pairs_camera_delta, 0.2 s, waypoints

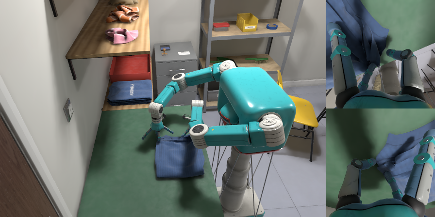R -33 180 1547, 5 84 55, 25 52 -82, 33, tips 0 -23 123, 96 0 108, 0 23 123, -96 0 109. L 211 163 1542, 5 83 55, -26 -52 81, 39, tips 0 26 123, 93 0 111, 0 -26 123, -97 0 108. Base. Camera 1112, -4 -79 -61

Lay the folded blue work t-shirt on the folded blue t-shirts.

R: position x=+0 y=-1 z=-1 rotation rx=+0.0 ry=-0.1 rz=+0.1 grip=-1 thumb thumb_x=+0 thumb_y=+0 thumb_z=+0 index index_x=-1 index_y=+0 index_z=+1 middle middle_x=+0 middle_y=+0 middle_z=+0 ring ring_x=+0 ring_y=+0 ring_z=+0 | L: position x=+0 y=+0 z=+0 rotation rx=+0.0 ry=+0.0 rz=+0.1 thumb thumb_x=+0 thumb_y=+0 thumb_z=+0 index index_x=+3 index_y=+0 index_z=-3 middle middle_x=+0 middle_y=+0 middle_z=+0 ring ring_x=+0 ring_y=+0 ring_z=+0 | base forward=+0 left=+0 turn_left=+0.0
